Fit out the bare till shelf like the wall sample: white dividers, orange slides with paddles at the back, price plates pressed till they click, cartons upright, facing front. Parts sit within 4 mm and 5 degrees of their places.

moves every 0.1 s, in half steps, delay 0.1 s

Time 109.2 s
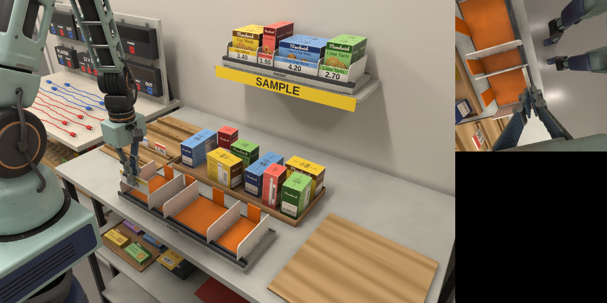C531 R431641442500600499440499420003e427490409

hold
hold
R500514500
R498530501
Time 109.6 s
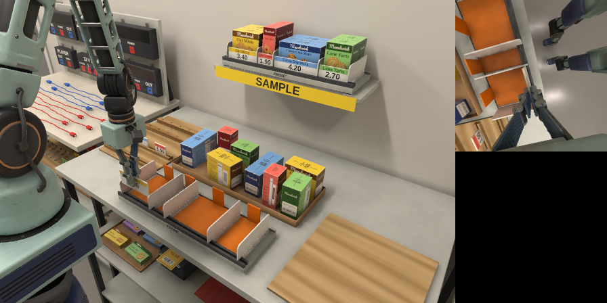C531 R431642442500600499440499420003e428491411

R498538501
R498536501
R500532500
R500526500
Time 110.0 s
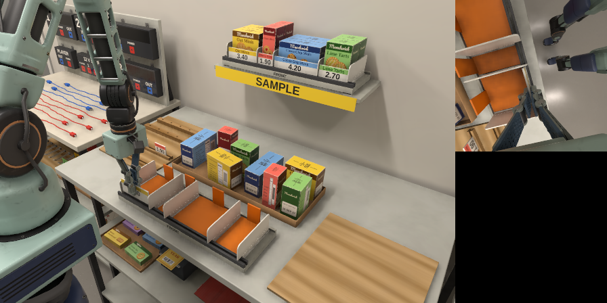C531 R431650442500600499440499420003e429496418

R499520498
R499518498
R500514500
R500510500
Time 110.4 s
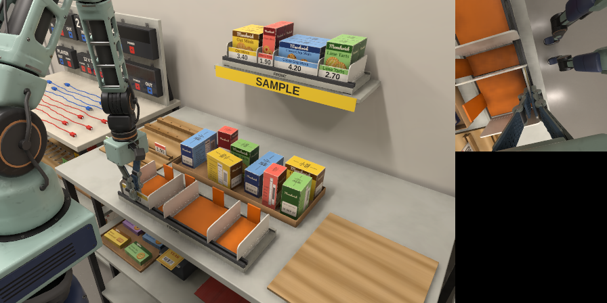C531 R431654442500600499440500420003e429499421

hold
hold
R498500499
R498496499
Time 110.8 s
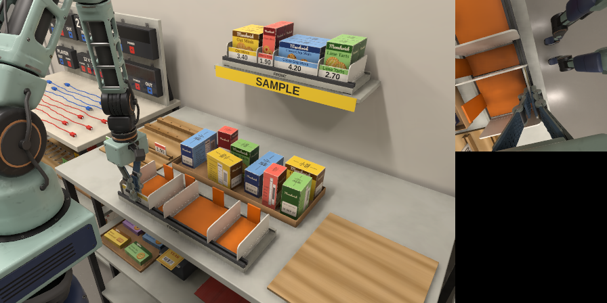C531 R431654442501600499440500420003e428499421

hold
hold
R500500500500500500500
hold
hold
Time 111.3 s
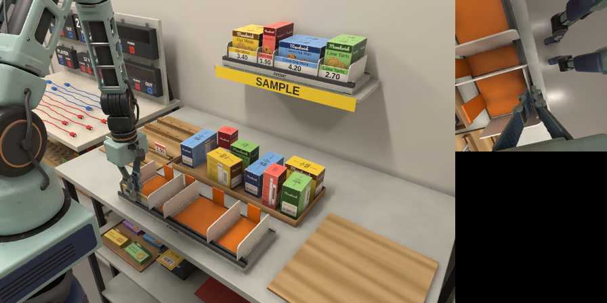C531 R431654442501600499440500420003e428499421

hold
R500500500500500500512
hold
hold
hold
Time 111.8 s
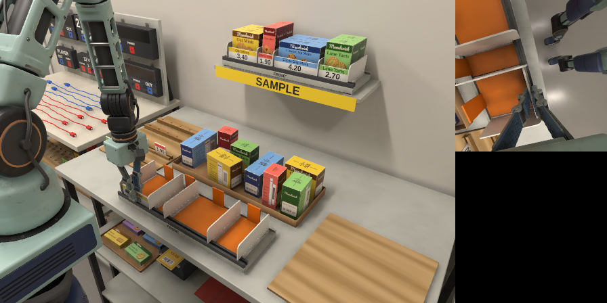C531 R431654442501600499440500420017e428499421

R500490500
R500468500
R499450502501500502500
R500446506
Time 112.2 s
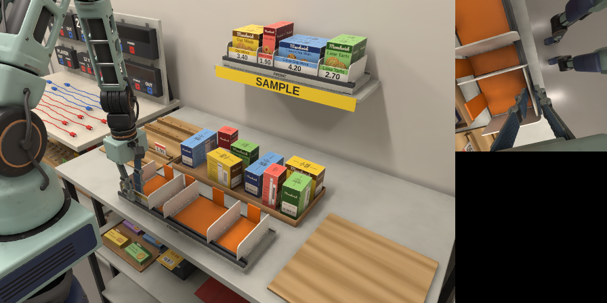C531 R431650442501600500440500420018e428495416

R502454514
R502464529
R504474545498500501504
R507482560
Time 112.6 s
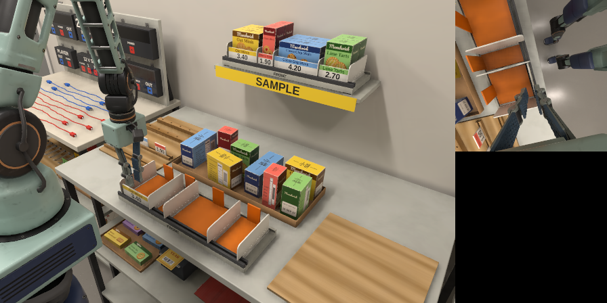C531 R431640447500600500440500420018e428491410

R506490575
R507496592
R509500607
R510502618502500499500
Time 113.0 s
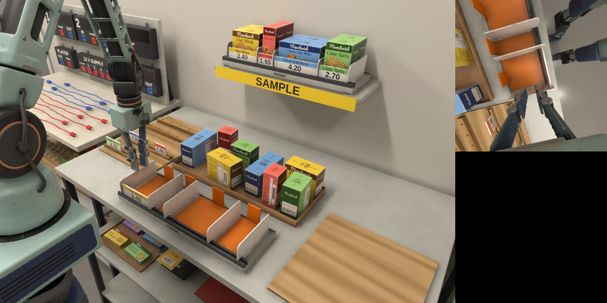C531 R433638465500600499440499420022e430497418

R509500622
R509500622
R510500618
R511500607502502499500
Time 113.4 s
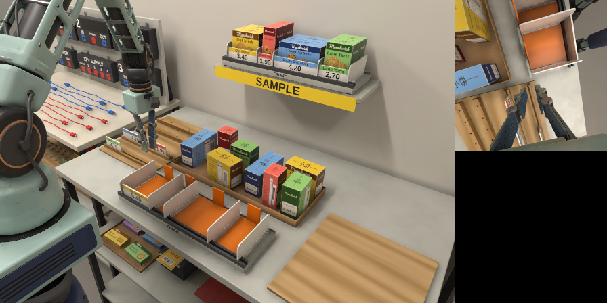C531 R435638491500600498440499420022e431509430

R508504589
R507512569
R505520548504500499500
R505530532
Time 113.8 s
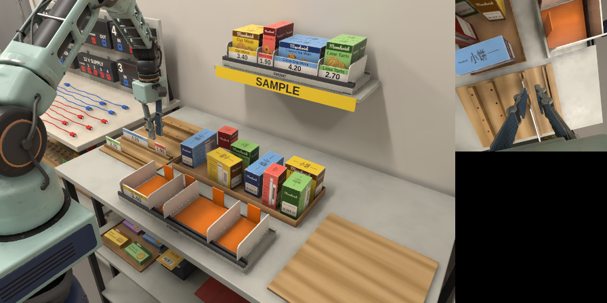C531 R436640509500600498439499420022e431521439

R501532518
R500526508
R501516502
R502508499
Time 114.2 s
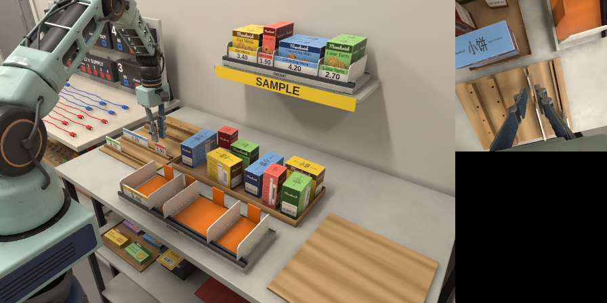C531 R436646513500600500439500420022e431526441

R500506500
hold
R500500500
hold
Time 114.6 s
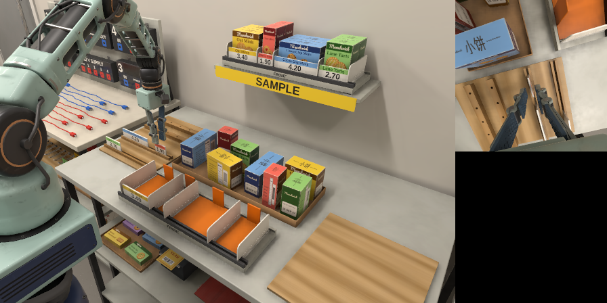C531 R436647512500600500439500420022e431526441

hold
R500514500
R501530498501500502500
R501538498
R502534499
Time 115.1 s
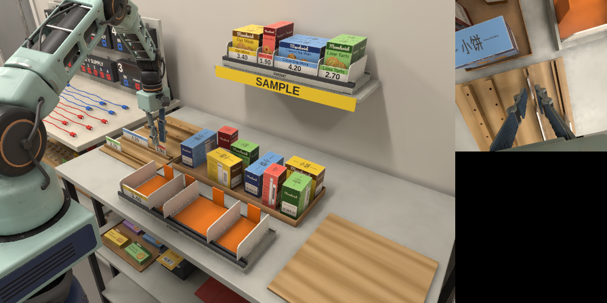C531 R437651512500600500439500420022e432529442

R500526500
R500516500500500500478
R500508500
hold
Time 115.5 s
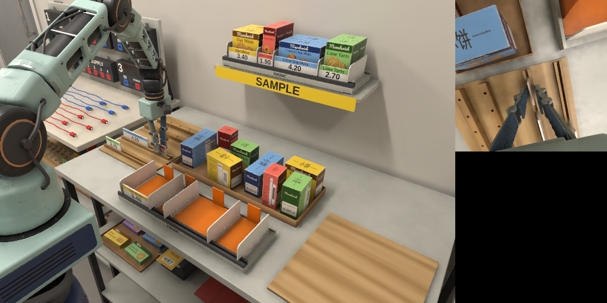C531 R437656512499600500439499420020e432532444

hold
hold
hold
R500496500
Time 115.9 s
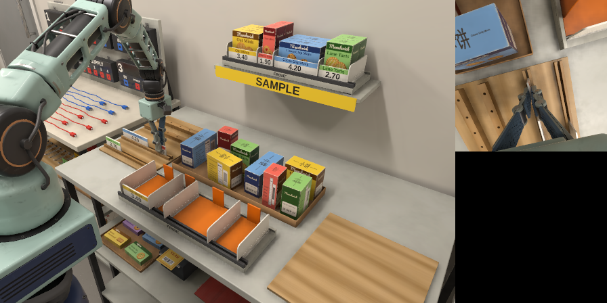C531 R437656512499600500439499420003e432532444

R500478500
R499456498
R502444491502500499500
R502446485502500501500
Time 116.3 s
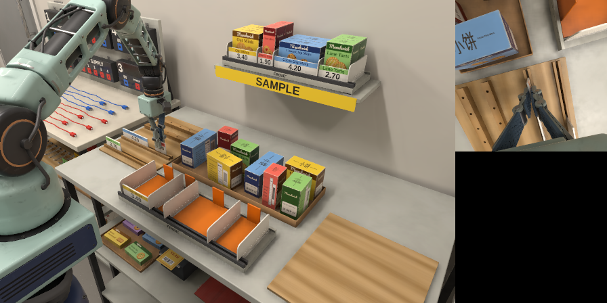C531 R437649512499600500439500420003e432525441

R505452472
R507458457
R509468442501500502500
R511474428501500504500
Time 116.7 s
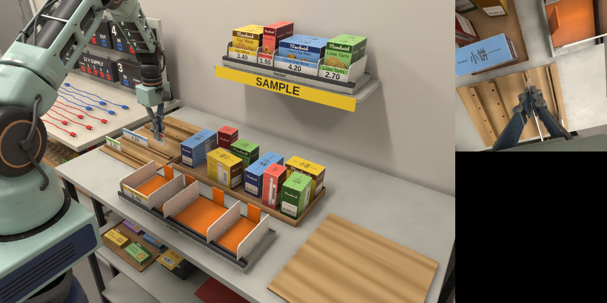C531 R438639504499600502439501420003e434514433

R514478409
R515478392501500504500
R517478381501498504500
R519476376501498504500
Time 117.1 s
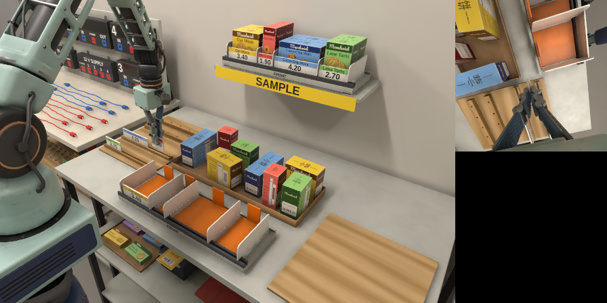C531 R441635483496600504439501420003e437499418

R518478379499500504500e503446422
R518478379499500504500
R517478381501500504500
R517478381501500504500
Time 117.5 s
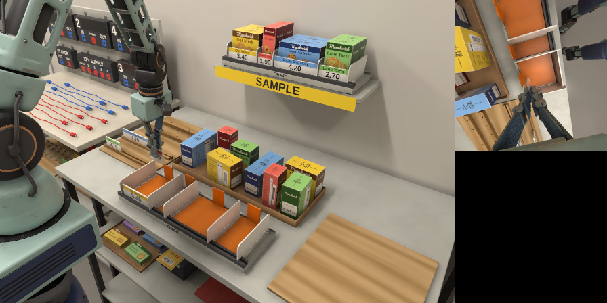C531 R446630457494600506440501420003e438488399

R515480392501498504500
R513486407
R512500430499500502500
R509514450499500502500
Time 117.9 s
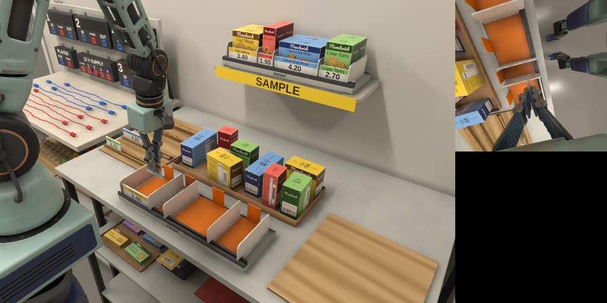C531 R449626434492599507440501420003e436482385

R505530467
R503538481501500502500
R500532492
R501520498
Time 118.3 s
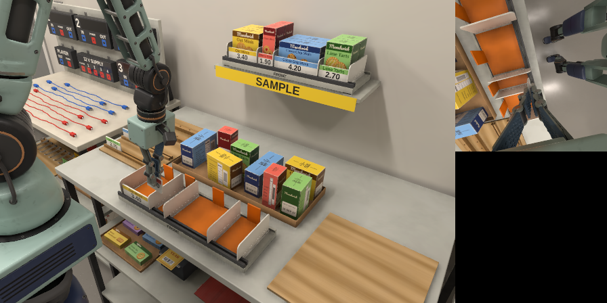C531 R450633428490599508440500420003e442485387

R500512500
hold
R500502500
hold
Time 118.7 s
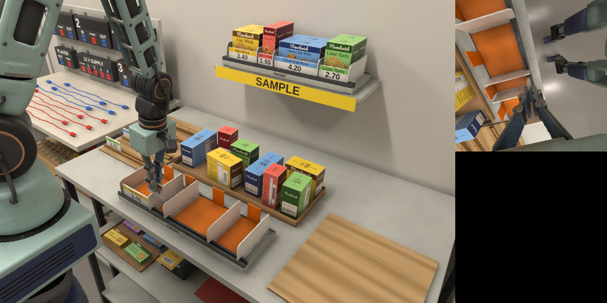C531 R450635428490599508440500420003e443486388

hold
R500502500
R500506500
R502508499498500499500
R502508499
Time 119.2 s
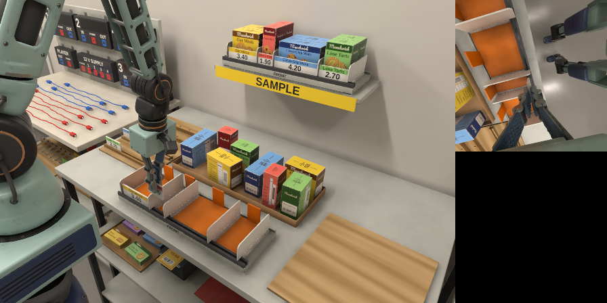C531 R451636428491599507440500420003e444487389

R500510500
R500510500
R500510500
R501508498
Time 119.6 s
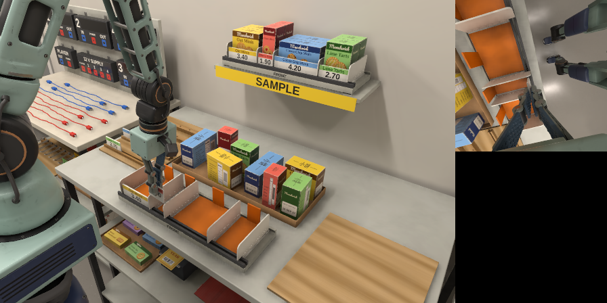C531 R450638428491599506440500420003e445488391

R505504496
R501504498496500495500
R496506501491500490500
R493508504488500487500
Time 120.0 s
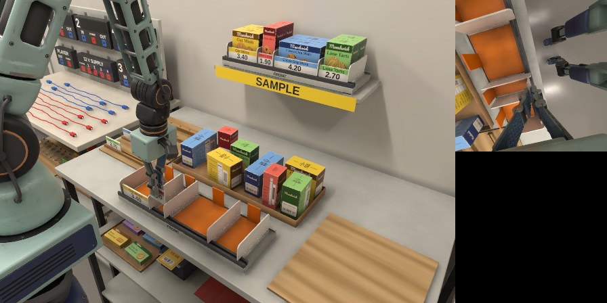C531 R451640427494600504440500420003e443488395

R495508505490500486500
R497508503495500491500
R498508501
R500506500
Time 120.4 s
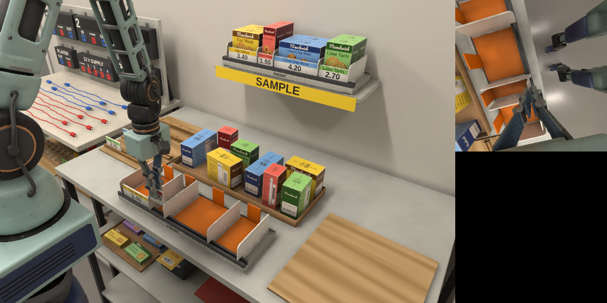C531 R450641428501600500440500420003e436489402

hold
hold
hold
R498514501
R498528501498500501500
